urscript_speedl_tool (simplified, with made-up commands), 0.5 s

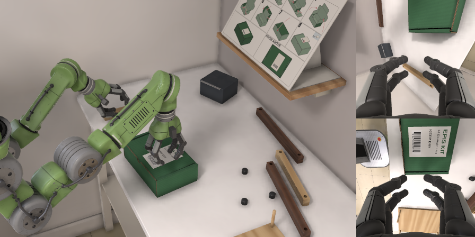R -38 962 1116, 1 100 0, 85 -1 53, 34, tips 18 -25 146, 18 25 147, -18 25 147, -18 -25 147. L -207 957 1375, 57 74 35, -63 67 -39, 33, tips 19 25 147, 18 -24 146, -18 -24 146, -18 25 147. Base. Camera 1125, 0 59 81, 100 0 0

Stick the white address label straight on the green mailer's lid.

right: speedl(in_tool([-0.097, -0.001, -0.025, 0.00, 0.00, 0.00]), a=5)
right: rq_move(191)
right: set_thumb([0.000, 0.002, 0.001])
right: set_index([0.000, -0.004, 0.000])
right: set_middle([0.000, -0.002, 0.000])
right: set_ring([0.000, 0.002, 0.000])
left: speedl(in_tool([0.001, 0.000, 0.000, 0.00, 0.00, 0.00]), a=5)
left: rq_move(188)
left: set_thumb([0.000, 0.000, 0.000])
left: set_index([0.000, 0.000, 0.000])
left: set_middle([0.000, 0.000, 0.000])
left: set_ring([0.000, 0.000, 0.000])
set_base([0.000, 0.000, 0.000])
